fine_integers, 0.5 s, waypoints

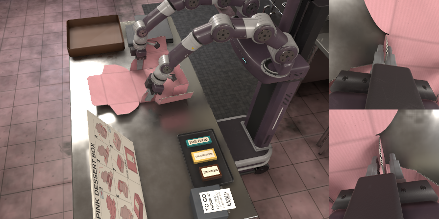R 636 -151 39, 11 0 -99, 7 -100 1, 26. L 634 94 41, 38 -7 -92, 4 -99 9, 6. Base. Camera 790 1061 1086, -16 -63 -76, -97 23 1
63583,-15104,3918,31313,1059,1713,2576,63380,9418,4061,29990,907,5891,643,0,0,0

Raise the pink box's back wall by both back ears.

63555,-15073,3568,31322,1055,1709,0,62592,9525,3432,29612,845,7141,0,-16,9,3
